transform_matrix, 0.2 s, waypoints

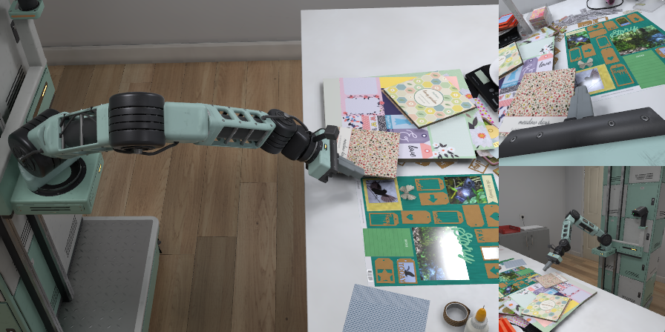R 919 -135 51, 82 -1 -57, -2 -100 0, 0. Camera 784 -1249 1220, -7 70 -71, 100 4 -6
matrix: 0.574 -0.017 0.819 0.919 -0.012 -1.000 -0.011 -0.135 0.819 -0.004 -0.574 0.051; gripper: 0.000

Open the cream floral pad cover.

matrix: 0.577 -0.017 0.817 0.918 -0.007 -1.000 -0.016 -0.127 0.817 0.003 -0.577 0.029
